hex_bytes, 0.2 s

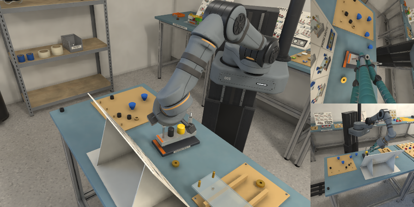R 45 527 727, -3 72 69, -3 -69 72, 20. Base. Camera 678, 1 54 84, 100 -2 0

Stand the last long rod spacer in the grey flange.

8006FB90D800800800E41800800800
